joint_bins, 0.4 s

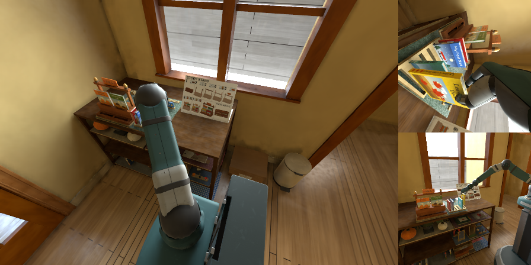R joints 51 49 81 -2 -54, 515 -588 204, -12 -63 -77, 98 -18 0, 2, tips 16 34 124, 16 58 125, 7 44 64. Torso joints 736. Base. Head -70 47. Camera -32 97 843, 23 -64 -73, -94 -34 0

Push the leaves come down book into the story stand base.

129 99 123 163 140 0 128 128 128 128 128 128 128 129 127 128 128 128 128 128 128
